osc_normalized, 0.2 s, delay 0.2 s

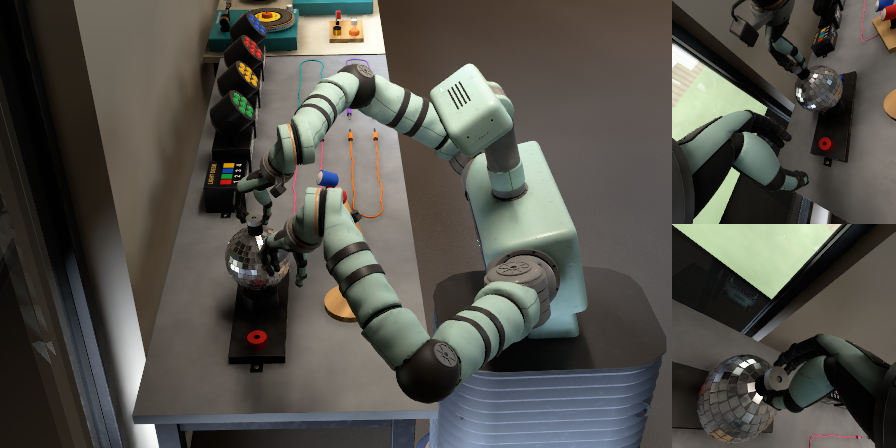R 579 -12 237, -3 -1 -100, 90 -43 -2, 29, tips 12 18 104, 22 59 106, 5 60 106. L 510 187 253, 0 0 -100, -78 62 -1, 44, tips 13 -11 104, 20 -67 106, 5 -68 105. Base. Camera 428 1316 1149, 0 -82 -57, -100 2 -1

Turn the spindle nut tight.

[-0.002, 0.002, 0.000, 0.025, 0.015, 0.646, 0.14, 0.000, 0.000, 0.000, -0.001, -0.008, -0.001, 0.000, -0.015, 0.002, 0.000, 0.000, 0.000, 0.000, 0.000, 0.000, -0.10, 0.000, 0.000, 0.000, 0.000, 0.000, 0.000, 0.000, 0.000, 0.000, 0.000, 0.000, 0.000]
